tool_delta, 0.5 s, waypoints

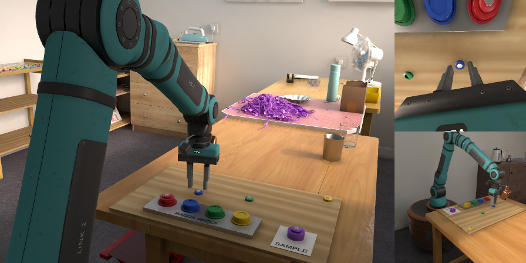R 15 467 1034, 0 100 -1, -97 0 22, 34. Camera 508, 1 29 96, 100 -3 0

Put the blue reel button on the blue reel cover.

R497499513500500500500
